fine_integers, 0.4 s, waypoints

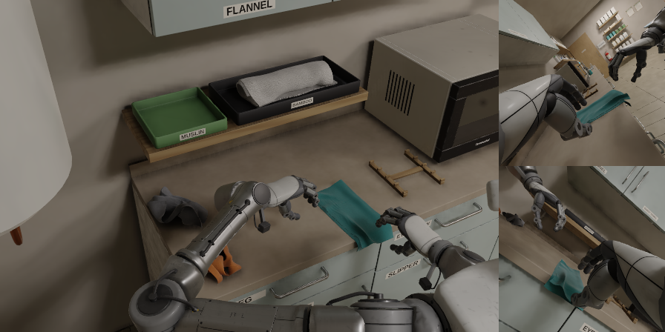R 509 -15 50, 67 19 -72, 68 23 69, 52, tips 13 17 134, 25 85 136, 7 85 136, -12 85 131. L 603 185 102, 19 -49 -85, -27 81 -53, 38, tips 14 -24 134, 25 -78 135, 7 -78 136, -11 -79 131. Base. Camera -330 543 996, 78 -18 -61, -23 -97 -1
50850,-1482,4984,15006,20619,8065,5208,1300,1660,13402,2483,8492,13551,664,8484,13579,-1169,8545,13148,60286,18512,10226,-4739,28811,-8194,3831,1413,-2359,13416,2509,-7834,13544,661,-7786,13562,-1130,-7891,13144,0,0,0

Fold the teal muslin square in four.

50867,-1694,4774,15315,19631,8655,5346,1311,1627,13403,2480,8498,13553,665,8584,13579,-1168,8626,13149,59526,18718,10289,-4788,28895,-8230,3930,1425,-2336,13419,2506,-7847,13542,661,-7886,13562,-1128,-7904,13142,-19,-4,-1
